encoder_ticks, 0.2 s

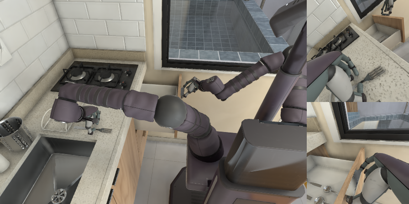R joints -6 50 43 133 -138 50 168, 413 268 189, -1 64 -77, 100 0 -1, 39, tips 14 4 140, 14 78 136, 7 38 65, -9 36 57, -23 36 52. L joints 4 -34 -68 91 0 76 -84, -5 658 297, 0 0 -100, -100 2 0, 9, tips 16 -23 122, 16 -61 123, 7 -35 80, -9 -32 70, -22 -32 62. Torso joints 380. Camera -511 302 983, 71 12 -69, 14 -99 -2
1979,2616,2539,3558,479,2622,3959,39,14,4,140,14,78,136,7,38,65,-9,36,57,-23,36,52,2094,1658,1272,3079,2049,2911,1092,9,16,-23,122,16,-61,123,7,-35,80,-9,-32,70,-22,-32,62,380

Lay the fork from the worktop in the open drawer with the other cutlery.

1993,2613,2550,3564,478,2628,3952,24,17,30,138,17,54,128,7,38,65,-9,36,57,-23,36,52,2095,1657,1271,3085,2048,2904,1089,10,16,-23,122,16,-61,123,7,-35,80,-9,-32,70,-22,-32,62,380
